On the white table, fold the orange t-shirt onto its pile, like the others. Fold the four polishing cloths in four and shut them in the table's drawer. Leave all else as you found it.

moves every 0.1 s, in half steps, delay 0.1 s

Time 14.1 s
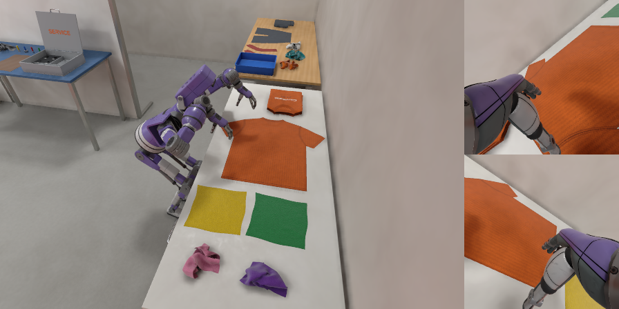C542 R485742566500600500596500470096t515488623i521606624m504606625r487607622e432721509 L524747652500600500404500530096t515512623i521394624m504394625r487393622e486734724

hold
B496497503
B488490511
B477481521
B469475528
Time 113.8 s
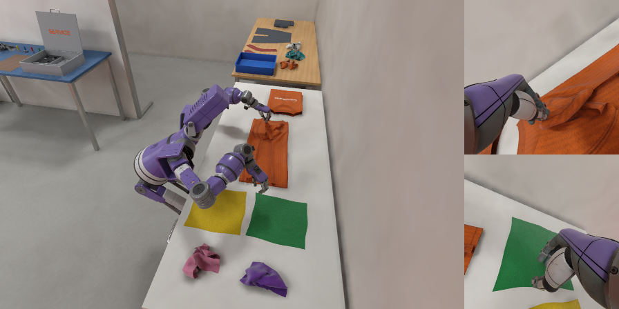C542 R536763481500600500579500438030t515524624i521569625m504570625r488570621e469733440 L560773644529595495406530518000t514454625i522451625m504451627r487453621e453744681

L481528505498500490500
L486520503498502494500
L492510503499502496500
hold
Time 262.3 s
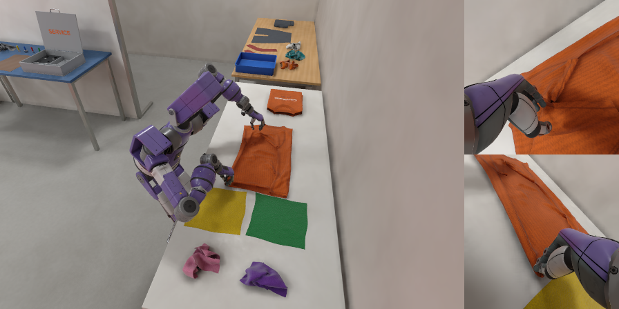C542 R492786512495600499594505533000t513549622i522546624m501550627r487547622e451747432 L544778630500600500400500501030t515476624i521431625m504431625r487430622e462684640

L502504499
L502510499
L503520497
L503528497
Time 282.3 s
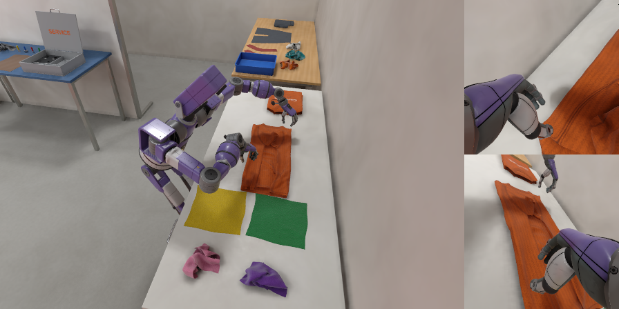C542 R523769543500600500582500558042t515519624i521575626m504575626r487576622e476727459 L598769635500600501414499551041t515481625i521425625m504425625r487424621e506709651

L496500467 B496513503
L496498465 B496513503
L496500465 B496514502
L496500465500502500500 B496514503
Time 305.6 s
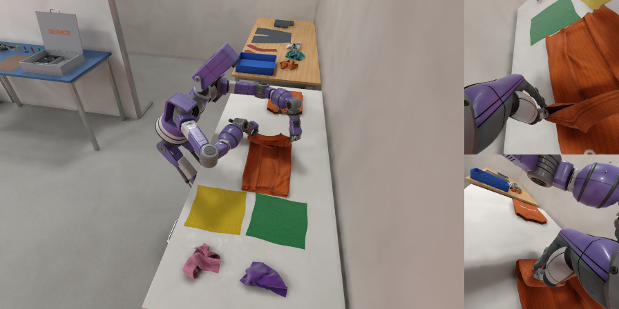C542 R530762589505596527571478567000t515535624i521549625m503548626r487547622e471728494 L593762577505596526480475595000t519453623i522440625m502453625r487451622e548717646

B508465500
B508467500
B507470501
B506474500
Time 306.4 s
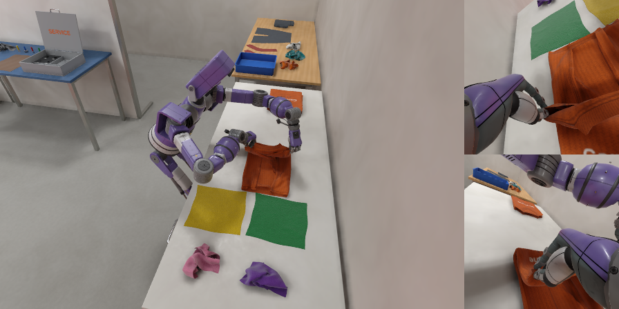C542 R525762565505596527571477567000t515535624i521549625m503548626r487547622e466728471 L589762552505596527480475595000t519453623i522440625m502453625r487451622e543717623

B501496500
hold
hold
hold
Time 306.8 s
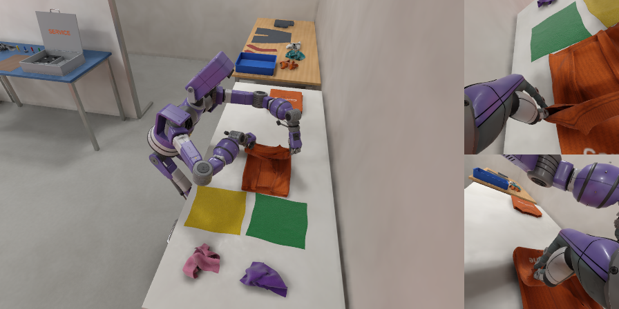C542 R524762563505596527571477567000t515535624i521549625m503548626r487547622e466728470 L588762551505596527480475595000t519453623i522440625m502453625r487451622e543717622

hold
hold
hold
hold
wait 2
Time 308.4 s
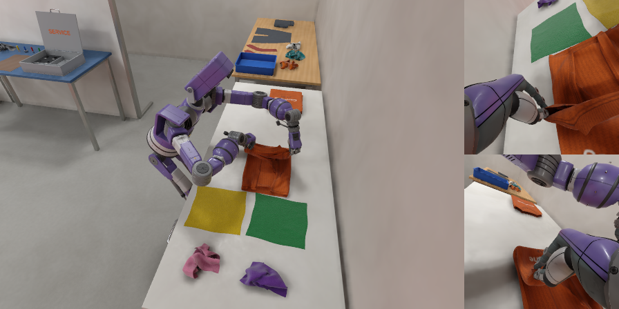C542 R524762560505596527571478567000t515535624i521549625m503548626r487547622e465728465 L588762548505596526480475595000t519453623i522440625m502453625r487451622e542717618

B507471500
B508468500
B508466500
B508464500
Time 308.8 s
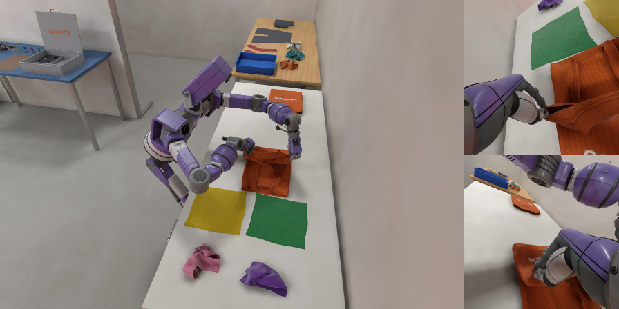C542 R521762547505596527571478567000t515535624i521549625m503548626r487547622e463728451 L585762535505596526480475595000t519453623i522440625m502453625r487451622e540717604

B508465500
B508466500
B507468500
B507471500
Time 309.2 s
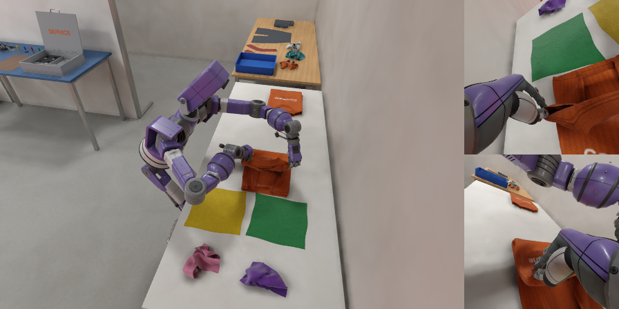C542 R518762531505596527571477567000t515535624i521549625m503548626r487547622e460728436 L582762519505596527480475595000t519453623i522440625m502453625r487451622e537717589

B506475500
B505481500
B503486500
B502492500
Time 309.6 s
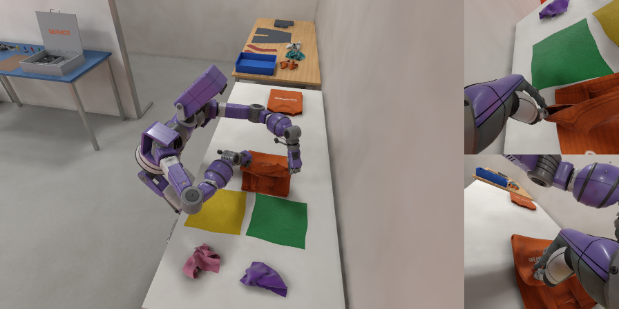C542 R516762521505596527571477567000t515535624i521549625m503548626r487547622e458728427 L580762509505596527480475595000t519453623i522440625m502453625r487451622e535717580

hold
hold
hold
hold
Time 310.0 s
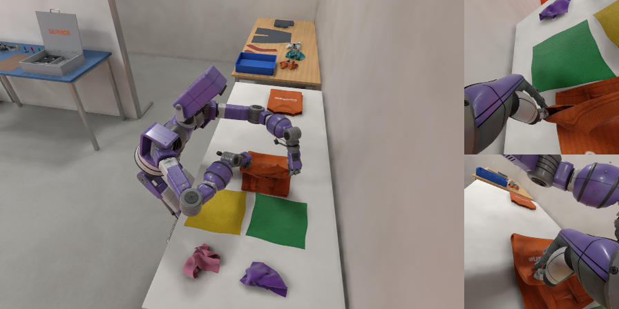C542 R516762520505596527571478567000t515535624i521549625m503548626r487547622e458728427 L580762508505596526480475595000t519453623i522440625m502453625r487451622e535717579

hold
hold
hold
hold
hold
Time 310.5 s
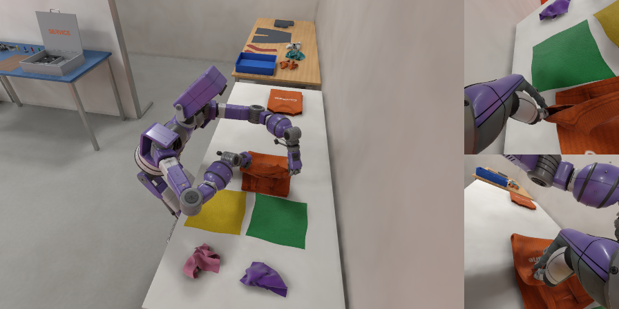C542 R516762520505596527571477567000t515535624i521549625m503548626r487547622e458728427 L580762508505596526480475595000t519453623i522440625m502453625r487451622e535717579

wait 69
R499504496 L499504496
R499510492502502499500 L499510492502500499500
R498516488 L497516486504500499500
R496522484503504501500 L496520482506500498500
R497526480504504500500 L496526482506500500500
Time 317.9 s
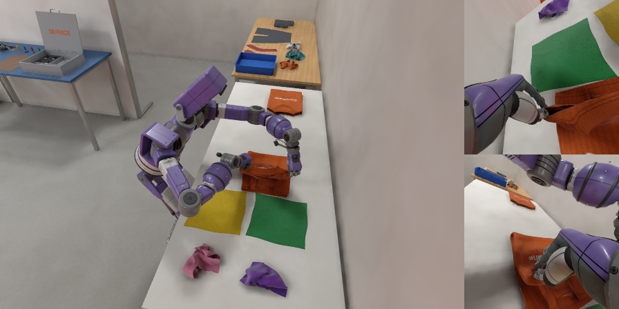C542 R516764518506596528572477566000t515535624i521549625m503548626r487547622e455730425 L580764506506596528480473594000t519453623i522440625m502453625r487451622e535718576

R496530478504504500500 L495530481506500500500
R497532480504504500500 L497534480506500498500
R498532482504506500500 L497534480508500497500
R498534484507506502500 L496534482508500499500
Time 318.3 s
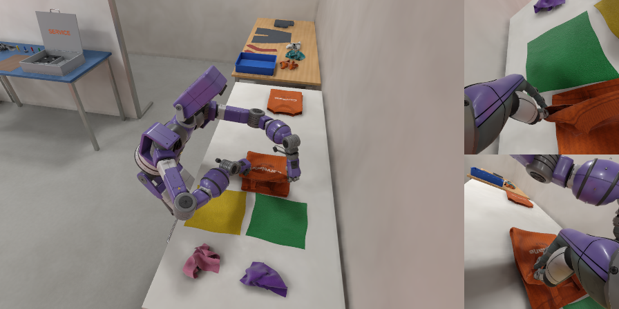C542 R515770514506595531574475562000t515535624i521549625m503548626r487547622e449734424 L579771502506594533479469593000t519453623i522440625m502453625r487451622e534720570

R498536484507506502500 L496534482508500499500
R498534484504506500500 L498534484508500497500
R497534486503506501500 L497534486508500497500
R498534488503504501500 L498534488508500497500
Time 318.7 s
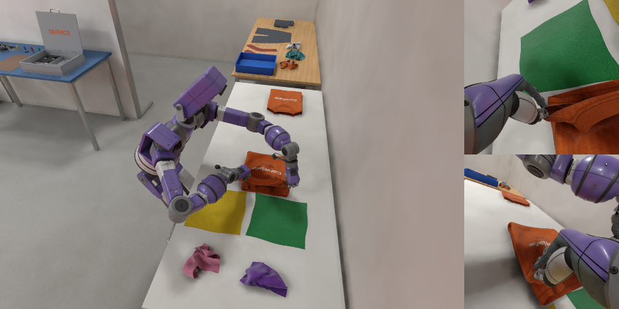C542 R515778511507594535577473558000t515535624i521549625m503548626r487547622e444737423 L578778499507592538479464591000t519453623i522440625m502453625r487451622e533723564

R498528490504504500500 L498530490506502498500
R499522492 L500520494504502499500
R500514496 L499514496504500499500
R499508498500502500500 L499508498
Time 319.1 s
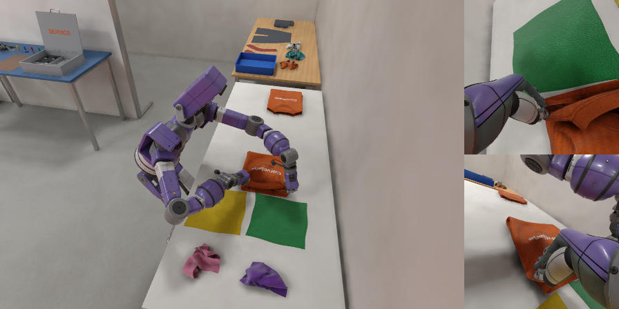C542 R514783509507593537578472556000t515535624i521549625m503548626r487547622e442739423 L578783497509590542479460589000t519453623i522440625m502453625r487451622e531725560

hold
hold
hold
hold
hold
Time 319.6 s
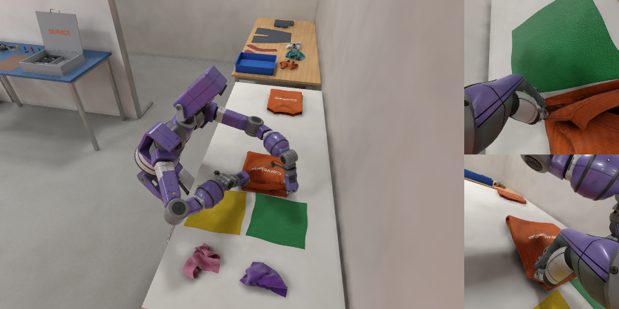C542 R514784509507593537579472555000t515535624i521549625m503548626r487547622e441740423 L578784497509590543479460589000t519453623i522440625m502453625r487451622e531725560

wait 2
R500498500498500501500t505534483i497479489m502489494 L500498500499500503500t501471483i498518493m503510495
R500498500496500501500t503523490i498490495m501498497r500507501 L499498498494500502500t499484491i498510496m502501498r500495500
R502496499496500501500t501501498i500510500m500515501r499516501 L499496498494500502500t497509499i499497499m500487500r499486501
R502496499496498501500t500487500i500522500m500519500r499526502 L500496500494500502500t496525501i500489500m501477500r499482501
R500496500496498501500t501483501i501522500m501521499r500520499 L502496499494500502500t496528502i500487501m501481500r500481500
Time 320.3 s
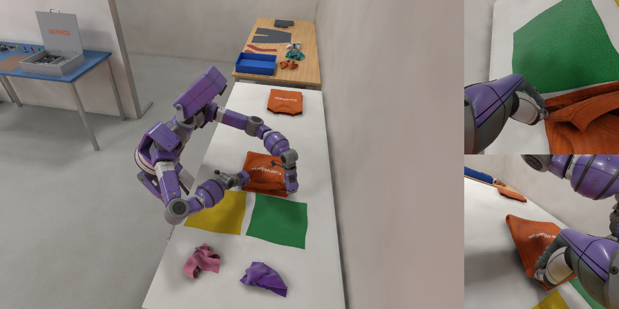C542 R515783509507594535579474556002t514537623i521553625m503556626r487556622e443739423 L577783496507591540479462590000t518455622i521439624m503447625r487442622e532725561

R500498500496500501500t500483502i500518500m501514499r501511499 L500498500494500502500t498523501m501484500r501488499
R500498500496500501500t500493501i500506500m500507500r501504498 Lt500509500i500496500m501493500
Rt500499500m500502500 L500500500t500501500
Rr500501500 Li500501500
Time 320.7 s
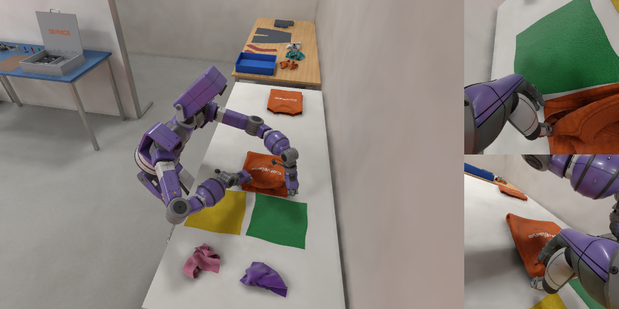C542 R514783508506595532579476557038t515520624i521573625m504573625r487572621e443738423 L578783496507593537480465591038t515480624i521427625m504428625r487427622e532725562

Rt500501500
hold
Lt500497500r500504500
Lt500492499i500503499m500502500r500505500
Lt500491499i500504499
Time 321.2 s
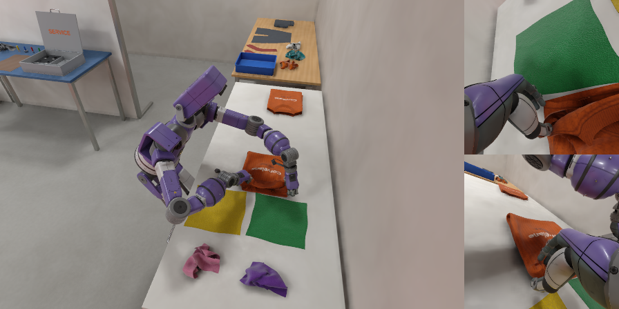C542 R514783508506595532579476557037t515521624i521573625m504573625r487573622e443738423 L578783496506593537480465591035t515478624i521428625m504427625r488429621e532725562

Lt500502500i500499500m500500501r500497500
Lt500506501i500498501
Lm500499500
hold
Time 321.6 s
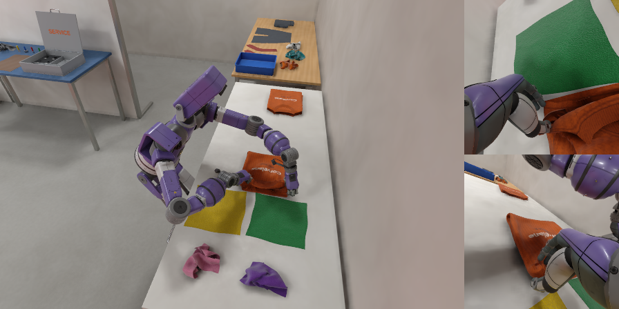C542 R514783508506595532579476557037t515521624i521573625m504573625r487573622e443738423 L578783496507593537480465591034t515477624i521428625m504428626r487428622e532725562

hold
hold
R499500498 L499500498497498499500
R498500494496502501500 L498500494496498500500
R498500490492504501500 L498498490492500501500
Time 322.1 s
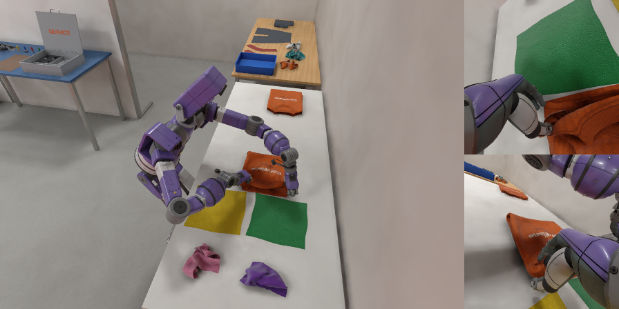C542 R514783508505595531579477557037t515521624i521573625m504573625r487573622e443738423 L577783496506593536479466592035t515478624i521428626m504428625r487427622e532726563

R498498488492504501500 L498498488490500502500
R496496484490504502500 L497498486488498502500
R496496484489504504500 L497496486485496501500
R498496484487504505500 L499494485485496501500e502500512
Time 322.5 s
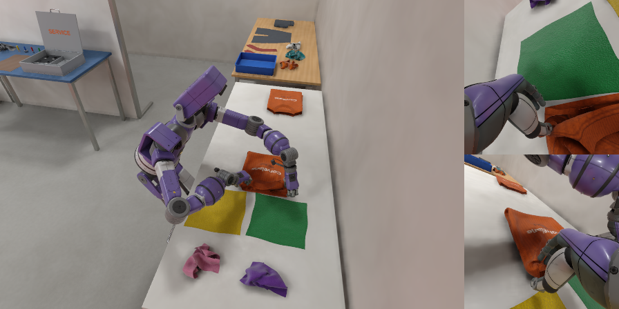C542 R513782505505597524581482556037t515521624i521573625m504573625r487573622e443737422 L577782492505596527478474594035t515478624i521428626m504428625r487427622e532727564

R498494484486504503500 L499494485485498501500
R496494484488504502500 L496494484485498501500
R496492484488506502500 L496494484486498503500
R497488486488504502500 L497488486486498503500
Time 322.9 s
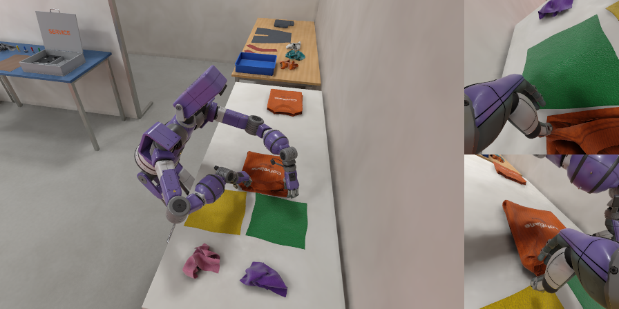C542 R513781501503599514583489554037t515521624i521573625m504573625r487573622e444735422 L576781489503598517477484596035t515478624i521428626m504428625r487427622e532728566

R498484488488504502500 L498484488485496501500
R500478487489502504500 L496478489485496501500
R500472487489502504500 L496472489484498504500
R500470489490502502500 L497472491486498503500
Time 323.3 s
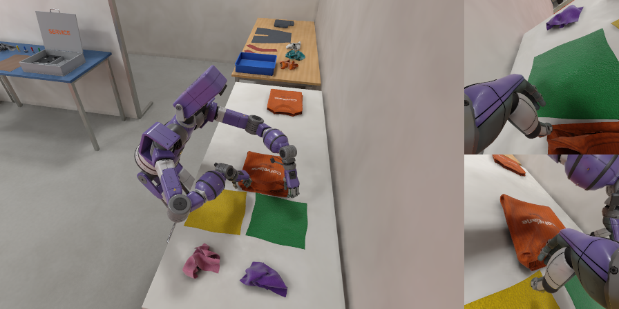C542 R512777498501600506585496553037t515521624i521573625m504573625r487573622e446731422 L575776486502600507475494597035t515478624i521428626m504428625r487427622e533728569

R499474492492502501500 L497474492490498502500
R498480494492502503500 L498480494492498501500
R500484496 L499484496494498502500
R502492499498500501500 L499494498496500501500
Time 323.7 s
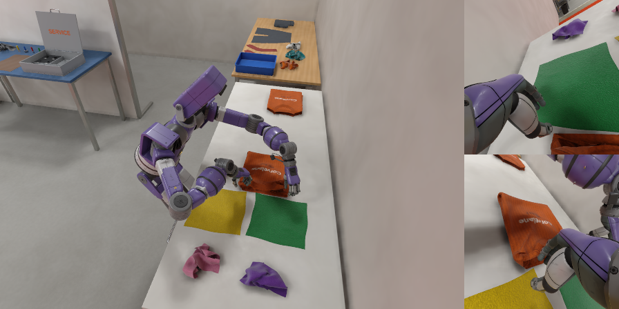C542 R512772496500600501586500552037t515521624i521573625m504573625r487573622e448728421 L575772484500600500473500596035t515478624i521428626m504428625r487427622e533728571

hold
R500500500 L500500500500500500500
hold
Rt500497500i500503500m500503500r500503500 L501500502t500502500i500498500m500498500r500498500
R503496501500502500500t500491500i500509500m500509500r500509500 L502498510t500505500i500495500m500495500r500495500
R505492502500506500500t500486500i500514500m500514500r500514500 L504492522t500505500
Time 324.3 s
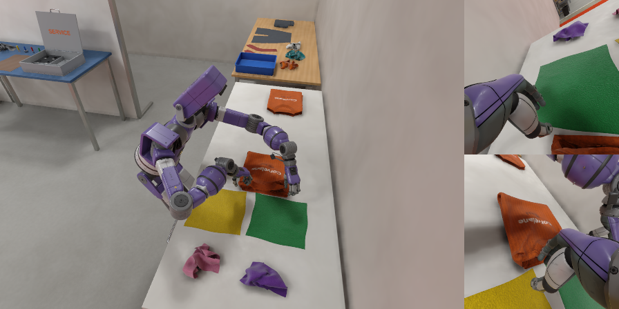C542 R512772496500600500586500552039t515520624i521574625m504574625r487574622e448727422 L575772484500600500474500596037t515479624i521427626m504427625r487426622e533728572

R511488507500508500500t500486500i500514500m500514500r500514500 L507486538
R514486510500510500500 L512482551
R521484516500512500500i500504500 L515480563e504486552
R526486518498514501500 L515480569
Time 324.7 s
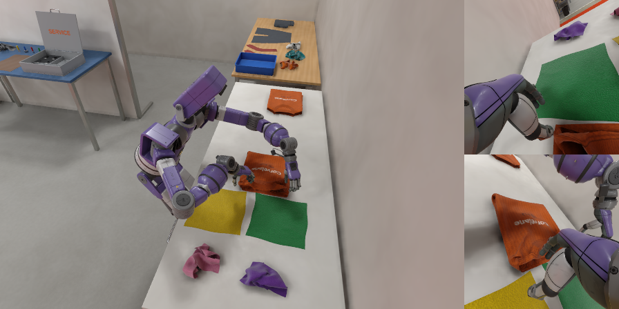C542 R515769497500600501589500546069t515505624i521589625m504589625r487589622e453727424 L577768493500600500473501596045t515483624i521423626m504423625r487422622e534726581

R529488521498516501500e542492521 L516484573
R532492522500516500500 L514490574503500501500
R538498527502516499500 L515496575503500501500
R543502531504516499500 L516498577
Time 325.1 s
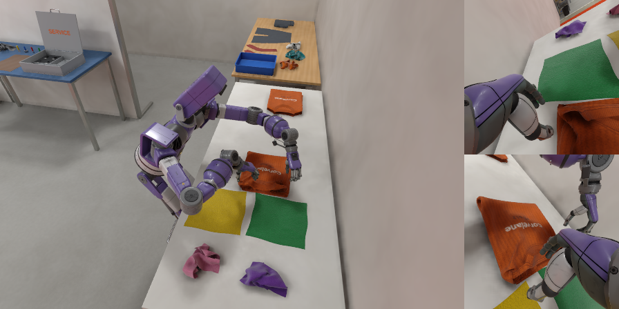C542 R521767502500600500593500536070t515504624i521589625m504589625r487590622e462726429 L580765509500600500473500596045t515483624i521423626m504423625r487422622e532725593

R549506535504516499500 L516500577
R554508538504518499500 L513500576
R558510541506518500500 L514500578
R553512540506516500500 L515500575
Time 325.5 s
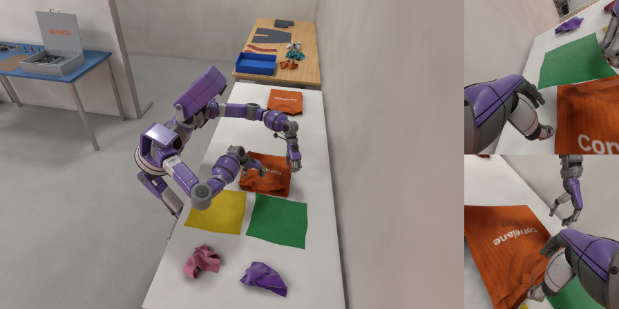C542 R532768510500600503597499523070t515504624i521589625m504589625r487590622e472729438 L583765525500600500473500596045t515483624i521423626m504423625r487422622e530726604

R547512536504516499500 L515500575e484492544
R538512529504516499500 L515502575e485490542
R534514524504514499500 L516502577500502500500
R528516517504510499500 L515508575
